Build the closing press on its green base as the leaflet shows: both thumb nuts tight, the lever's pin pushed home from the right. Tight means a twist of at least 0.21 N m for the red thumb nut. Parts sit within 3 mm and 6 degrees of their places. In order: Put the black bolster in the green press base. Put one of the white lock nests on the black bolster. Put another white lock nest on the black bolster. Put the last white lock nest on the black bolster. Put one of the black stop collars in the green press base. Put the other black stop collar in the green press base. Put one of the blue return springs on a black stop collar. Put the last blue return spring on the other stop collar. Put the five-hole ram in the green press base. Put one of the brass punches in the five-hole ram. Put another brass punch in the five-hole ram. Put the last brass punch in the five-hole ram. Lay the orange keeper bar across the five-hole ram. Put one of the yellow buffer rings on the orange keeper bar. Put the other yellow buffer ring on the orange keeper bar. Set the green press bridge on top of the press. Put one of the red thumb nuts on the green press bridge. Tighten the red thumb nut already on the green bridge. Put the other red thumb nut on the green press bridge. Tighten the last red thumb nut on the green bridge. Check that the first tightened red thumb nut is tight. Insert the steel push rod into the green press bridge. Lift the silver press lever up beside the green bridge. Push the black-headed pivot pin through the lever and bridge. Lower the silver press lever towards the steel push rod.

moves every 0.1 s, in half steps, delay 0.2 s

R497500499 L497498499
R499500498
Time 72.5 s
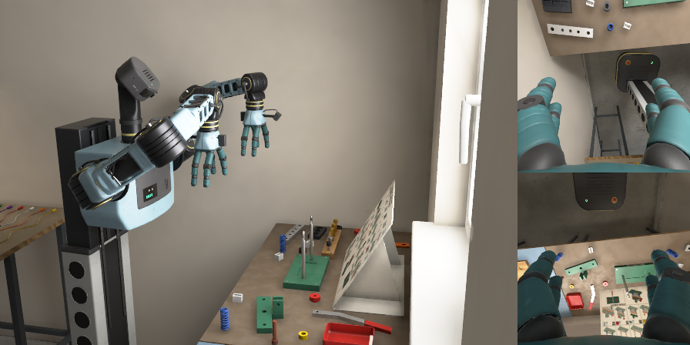C516 R464617658500600500534500594112t519434631i519566631m481566631r481434631e443576586 L496615738500600500466500406112t519566631i519434631m481434631r481566631e440581786

R504502500502500495500
R514504502505500488500
R528506506510498479500
R543508509514496470500
R558506513517494460500e501520479
R569502516521492449500e501526475
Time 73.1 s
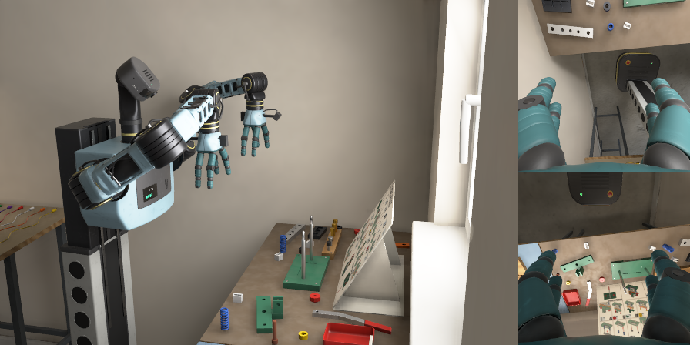C516 R467618659507600503533495594112t519434631i519566631m481566631r481434631e443577585 L496615738500600500466500406112t519566631i519434631m481434631r481566631e440581786

R581492521525488440500e498528470
R585480526529482429500e495532464
R586462532530474419500e492536459
R577442537530468410500e490540455
R562420542531460403500e488544455
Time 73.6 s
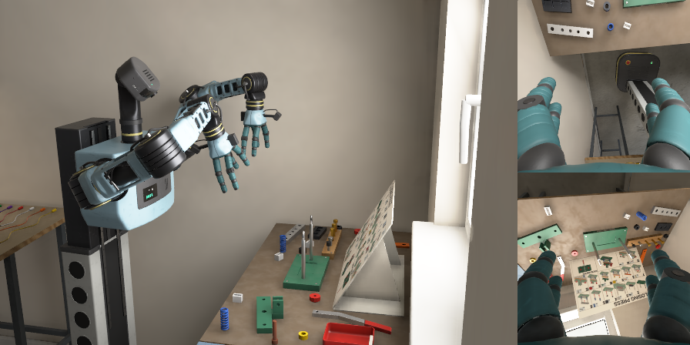C516 R486616664547585523516467593112t519434631i519566631m481566631r481434631e442583579 L496615738500600500466500406112t519566631i519434631m481434631r481566631e440581786

R537400546529454395500
R505386549525446388500
R466378551521440383500
R430380552515436382500e473550453
R416396550508436385500e475542461
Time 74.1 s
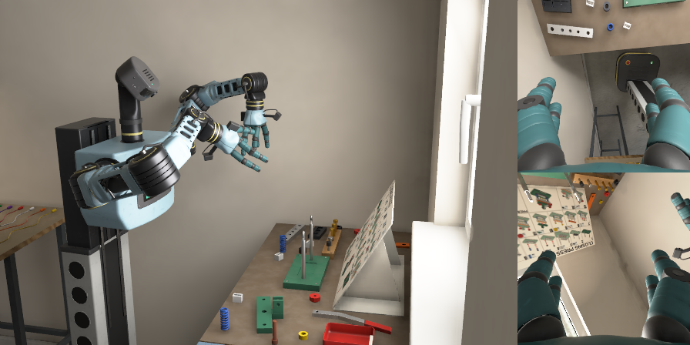C516 R495598673576538552465457583112t519434631i519566631m481566631r481434631e440589571 L496615738500600500466500406112t519566631i519434631m481434631r481566631e440581786

R418426554500438396500e481520476
R420464568487430410500e492498493
R404510581469416422500e498480505 L497500499
R386560579444406435500
R376612557421406444500e504470516
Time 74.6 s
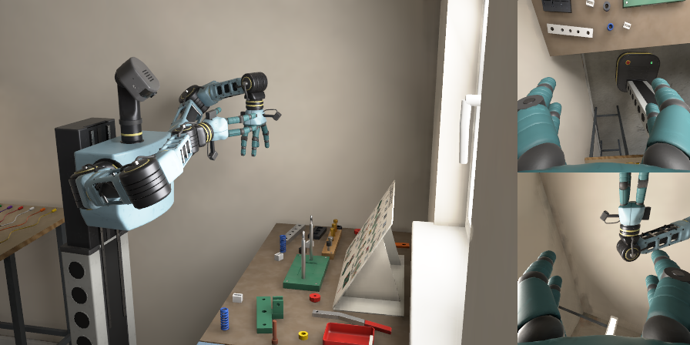C516 R480580686553487584415501553112t519434631i519566631m481566631r481434631e436594565 L496615738500600500466500406112t519566631i519434631m481434631r481566631e440581786

R382650520404412453500e505472518
R400670480392424457500e505474518
R422672441388436461500e505476518
R447660410386446462500e506480517
R471638387388456466500e507480519
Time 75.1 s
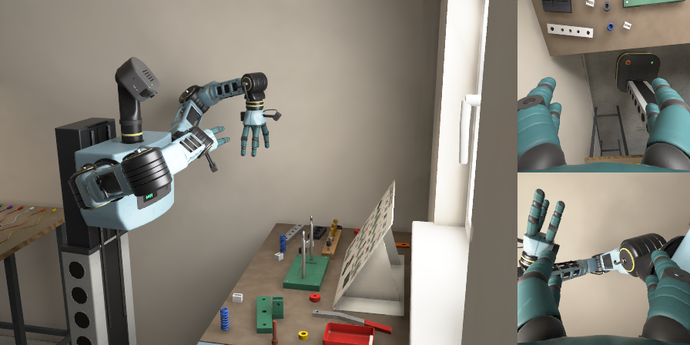C516 R456605694496531595412544482112t519434631i519566631m481566631r481434631e436589568 L496615738500600500466500406112t519566631i519434631m481434631r481566631e440581786

R493614373392466466500e506480517
R513588365398476467500e507484514
R526562363405486468500e506484517
R536538369412492469500e506486512
R539518379422498471500e506486515
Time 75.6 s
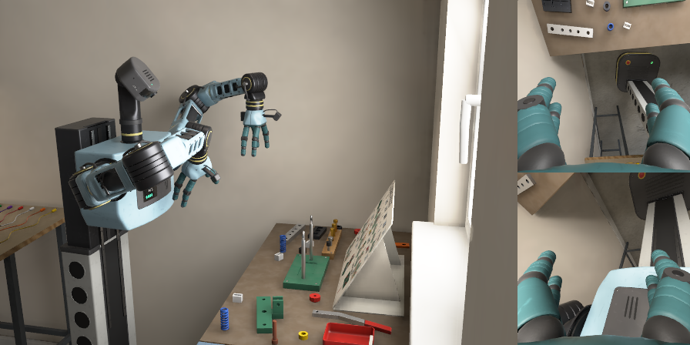C516 R453633667492590542434527430112t519434631i519566631m481566631r481434631e437586570 L496615738500600500466500406112t519566631i519434631m481434631r481566631e440581786

R537504393432502472500e506488515
R532494409442504476500e506490512
R524488429454506481500e506490511
R517488446465504484500e505492509
R510490463477504490500e503496505
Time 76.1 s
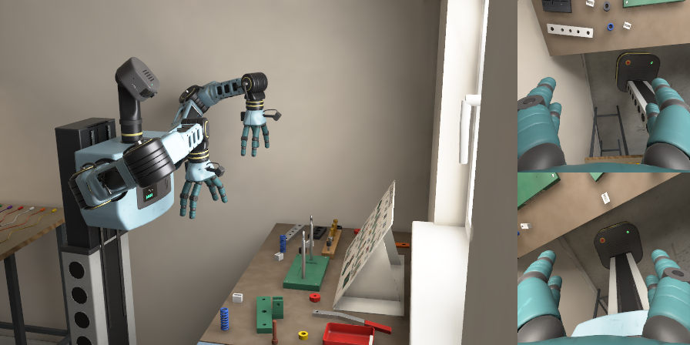C516 R460635647508600502437507423112t519434631i519566631m481566631r481434631e437584572 L496615738500600500466500406112t519566631i519434631m481434631r481566631e440581786

R505494479486502494500
hold
hold
hold
hold
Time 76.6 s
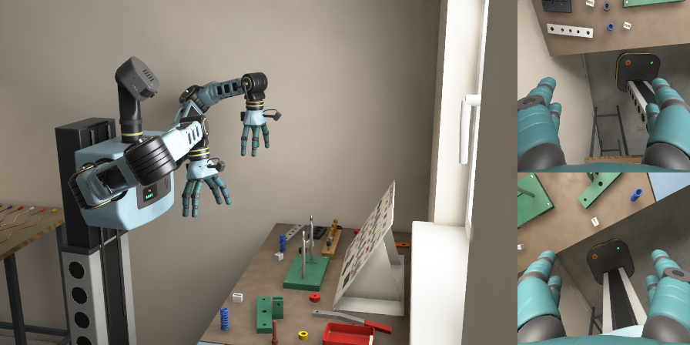C516 R463634641513599489436500423112t519434631i519566631m481566631r481434631e438583573 L496615738500600500466500406112t519566631i519434631m481434631r481566631e440581786

hold
R495498498
hold
R495498498
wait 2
R507500469
R520500438 L500502500
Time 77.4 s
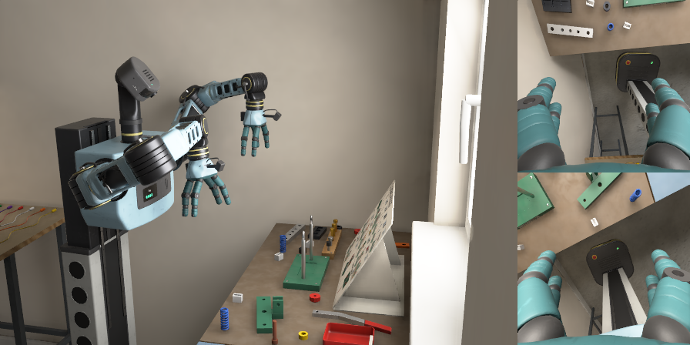C516 R462633641513598489436500423112t519434631i519566631m481566631r481434631e438583573 L496615738500600500466500406112t519566631i519434631m481434631r481566631e440581786

R535500398 L512518505e495486494
R547500368 L528540510e497486495
R553500349 L548568523e510498497
R557500340 L564590532
R556500343 L577608539501502497500
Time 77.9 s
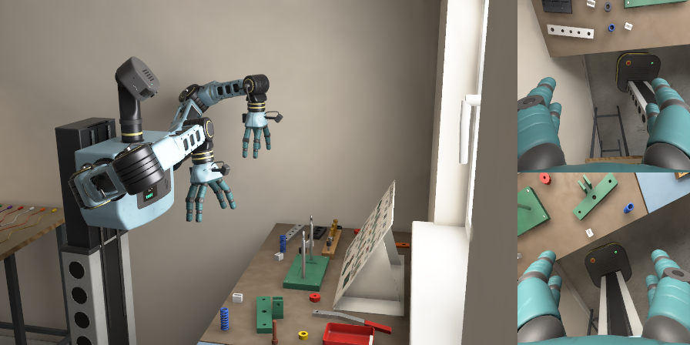C516 R467634628513599489436500423112t519434631i519566631m481566631r481434631e431588564 L498618739500600500466500406112t519566631i519434631m481434631r481566631e440580786

R552500352 L585618542
R541500380 L587622543501502497500e561560509
R531498407 L587624543
R518498443 L587624543501502497500
L587624543
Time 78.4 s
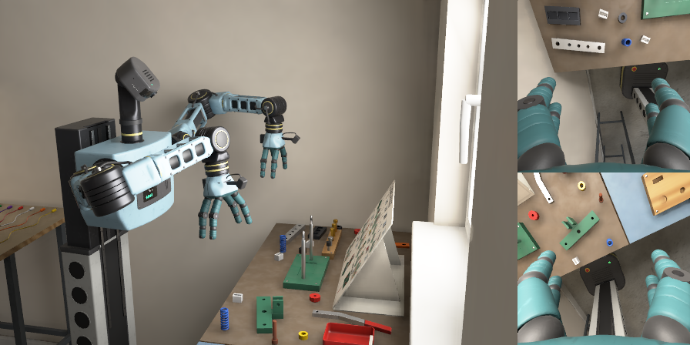C516 R479634598513599490436500423112t519434631i519566631m481566631r481434631e417595553 L513639746499600499465499406112t519566631i519434631m481434631r481566631e448586787

L586624545e564672494
L586626548e556700478
L585630546501500497500e555684458
L584628540
L580620533504502498500
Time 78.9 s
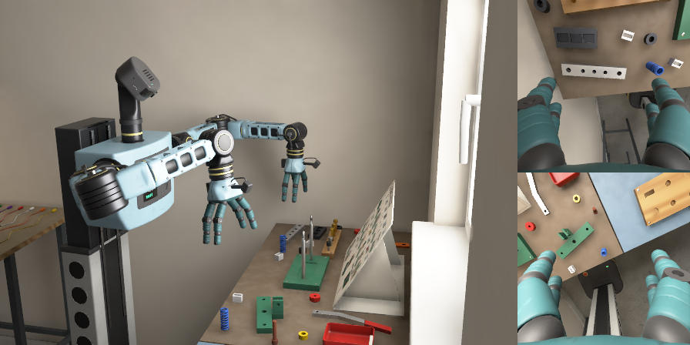C516 R481634591513598489436500423112t519434631i519566631m481566631r481434631e415596552 L532663755500600499464499407112t519566631i519434631m481434631r481566631e462612787

L573606528
L558584522
L542562516504502498500
L525536510
L512516505
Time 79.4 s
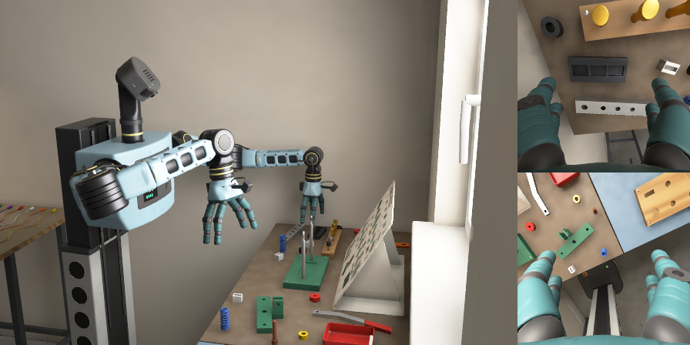C516 R481634591513598489436500423112t519434631i519566631m481566631r481434631e415596552 L548687763499600499464498407112t519566631i519434631m481434631r481566631e472634775

hold
L500500500
hold
hold
L501516493
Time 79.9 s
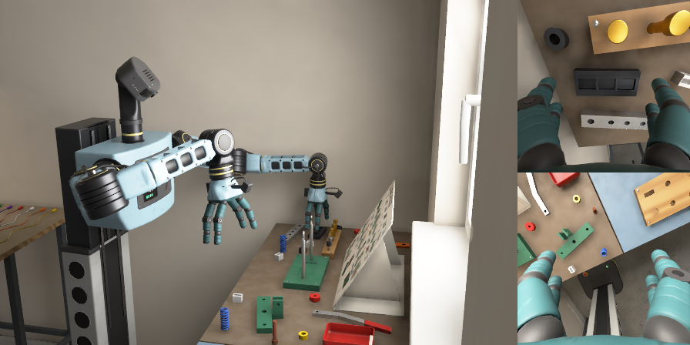C516 R481633591513598489436500423112t519434631i519566631m481566631r481434631e415596552 L551691765499600500463500407112t519566631i519434631m481434631r481566631e475636772

L500534487499502498500
L500544487
L498542492
L498528496
hold
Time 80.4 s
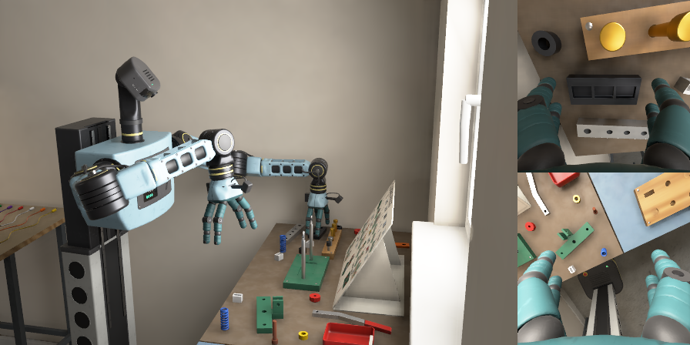C516 R481634591513598489436500423112t519434631i519566631m481566631r481434631e415596552 L551697763500600500462500407112t519566631i519434631m481434631r481566631e475638771

hold
hold
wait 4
L496496500
hold
hold
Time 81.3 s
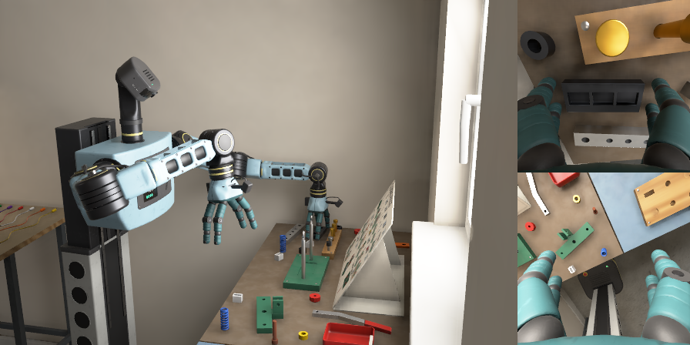C516 R481634591513598489436500423112t519434631i519566631m481566631r481434631e415596552 L551699763500600500462500407112t519566631i519434631m481434631r481566631e475639770

hold
Lt500494500i500506500m500506500r500494500
Lt500488500i500512500m500512500r500488500
Lt500488500i500512500m500512500r500488500
Lt500497500i500506501m500506501r500494501
Lt500489502i500520503m500519503r500481503
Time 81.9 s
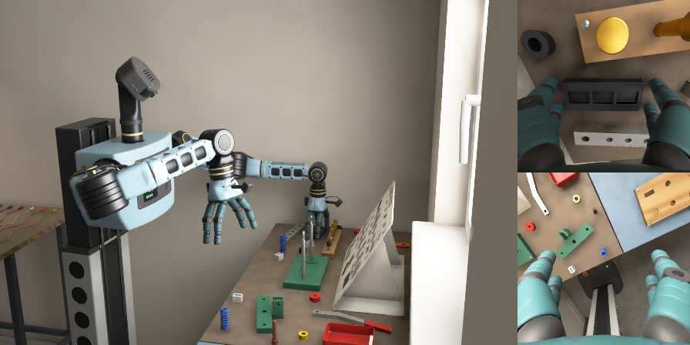C516 R481633591513598489436500423112t519434631i519566631m481566631r481434631e415596552 L551699763500600500462500407105t519560631i519439631m481439631r481561631e475639771

Lt500478502i500536501m500536501r500465501
L496494497t500472501i500543498m500543498r500458498
L496472493t500472500i500545497m500545497r500456497
L494442485
L490412455502498499500t500473501i500543498m500543498r500458498
L482390426500496500500t500475501i500542498m500542498r500459498
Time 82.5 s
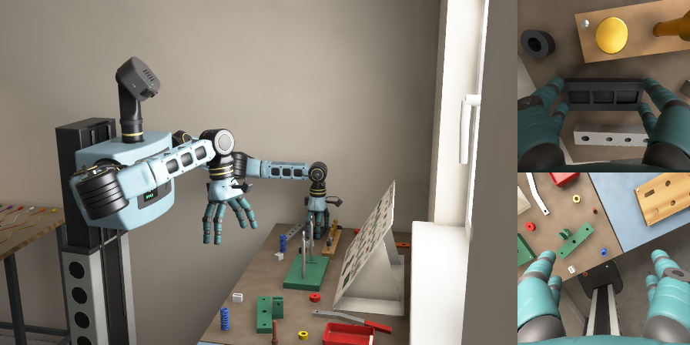C516 R481634591513598489436500423112t519434631i519566631m481566631r481434631e415596552 L551699763500600500462500407093t519554632i519445632m481445632r481554632e475639771

L476382397500494500500i500541498m500541498r500461498e517492489
L476380384500494500500e525494478
L474384376500494500500e535484473
L473388370500494500500t500476501i500540499m500540499r500462499e543462473
L472392364498494501500e549450468
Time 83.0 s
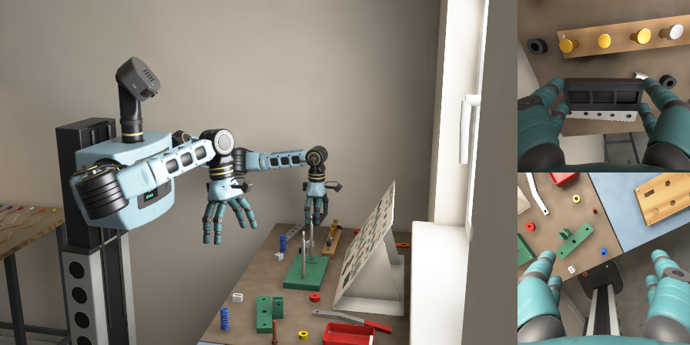C516 R481633591513598489436500423112t519434631i519566631m481566631r481434631e415596552 L549679748501600500465500407093t519554632i519444632m481445632r481554632e476636771

L471398362498494501500e554440461
L469402358e556438451
L470406355500496500500e557432441
L469408354500496500500e556430430
L469414354500496500500e553424423
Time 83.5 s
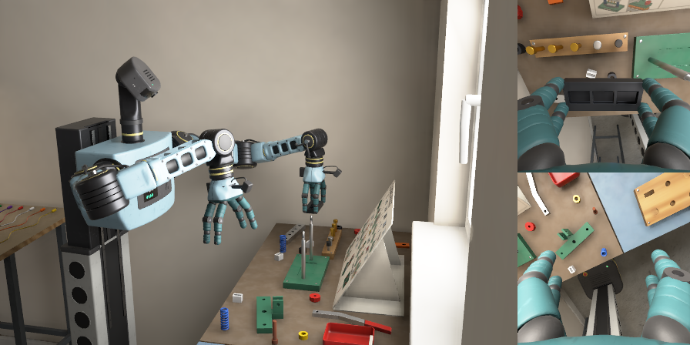C516 R481633591513598488436500423112t519434631i519566631m481566631r481434631e415596552 L544659721500600500468500405093t519554632i519444632m481445632r481554632e485627765

L469444352498494501500e545424422
L468484355498492501500e538440422
L470538372500490500500e527476430
L474580397499490498500e518512443
L481606433e510534463
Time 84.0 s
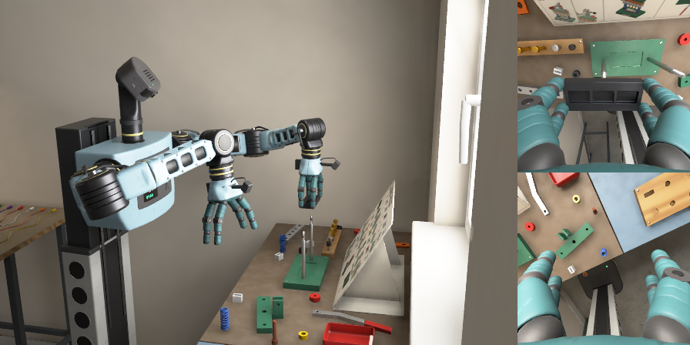C516 R481634591513598489436500423112t519434631i519566631m481566631r481434631e415596552 L538646691500600500471500404093t519554632i519444632m481445632r481554632e495613751

L489616465497496499500e502540486
L494618488e496546497
L495618498e496544497
L496618500e495546496
L498614501
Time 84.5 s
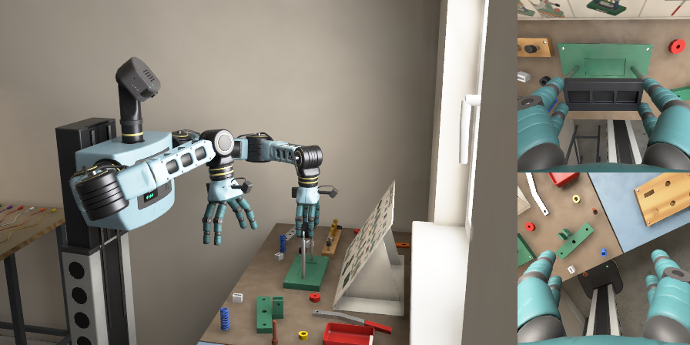C516 R481634591513598489436500423112t519434631i519566631m481566631r481434631e415596552 L535666678500600501476501403093t519554632i519444632m481445632r481554632e497618744

L498598501
L498576501
L496546502
L496522502
hold
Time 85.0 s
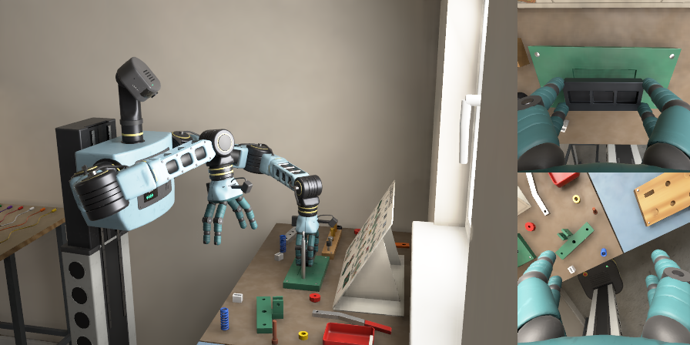C516 R481634591513598489436500423112t519434631i519566631m481566631r481434631e415596552 L535688677500600500476500403093t519554632i519444632m481445632r481554632e496626743

hold
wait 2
L500498500
L500502500
L501506497
L499508498
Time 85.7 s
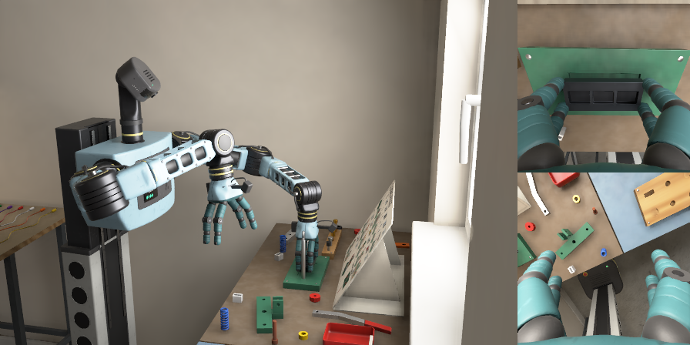C516 R481634591513598489436500423112t519434631i519566631m481566631r481434631e415596552 L535691678500600500476500403093t519554632i519444632m481445632r481554632e496627743

L499508498
L498508501
L498508501
L498508501
L498506501
